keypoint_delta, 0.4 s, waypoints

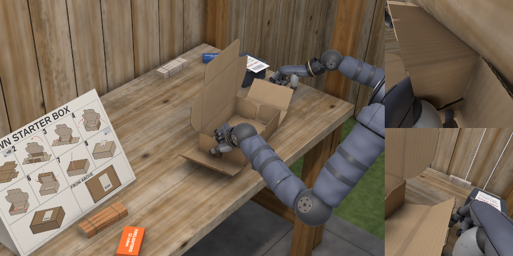R 313 1134 1827, -43 88 -18, -80 -28 53, 30, tips 15 16 124, 15 77 126, 6 44 74, -10 40 66, -22 39 60. L 73 1156 1516, -72 64 26, -47 -18 -86, 0, tips 18 -35 107, 20 -49 107, 6 -46 63, -10 -43 56, -22 -42 51. Base. Camera 1180, 0 58 82, 100 -1 0

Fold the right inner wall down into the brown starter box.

R478495484487486472476475465t500499500i500500500m500500500r500500500l500500500 L500507499496498496500500504t505478483i503513493m500501500r500500500l500500500
